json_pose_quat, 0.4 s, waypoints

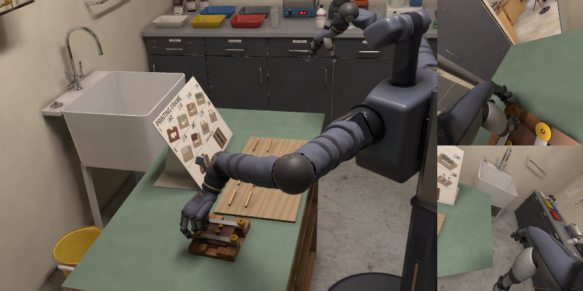R 537 -247 293, 0 0 -100, 100 0 0, 96, tips 15 -12 123, 21 106 124, 4 106 125, -13 107 122, -28 104 102. L 312 618 58, -1 1 -100, -9 -100 -1, 33, tips 14 -23 124, 24 -70 125, 6 -71 125, -10 -40 66, -22 -39 60. Base. Camera -607 1228 966, 68 -54 -50, -65 -75 -8
{"right": {"position": [0.537, -0.247, 0.293], "rotation": [0.000, -0.707, -0.707, 0.000], "gripper": 0.096, "thumb": [0.015, -0.012, 0.123], "index": [0.021, 0.106, 0.124], "middle": [0.004, 0.106, 0.125], "ring": [-0.013, 0.107, 0.122], "little": [-0.028, 0.104, 0.102]}, "left": {"position": [0.312, 0.618, 0.058], "rotation": [0.003, -0.999, 0.045, 0.004], "gripper": 0.033, "thumb": [0.014, -0.023, 0.124], "index": [0.024, -0.070, 0.125], "middle": [0.006, -0.071, 0.125], "ring": [-0.010, -0.040, 0.066], "little": [-0.022, -0.039, 0.060]}, "base": [0.000, 0.000, 0.000]}

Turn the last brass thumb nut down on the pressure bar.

{"left": {"rotation": [0.003, -0.999, 0.046, 0.004], "gripper": 0.024, "thumb": [0.015, -0.028, 0.124], "index": [0.024, -0.066, 0.125], "middle": [0.006, -0.066, 0.125], "ring": [-0.010, -0.040, 0.065], "little": [-0.021, -0.040, 0.059]}}
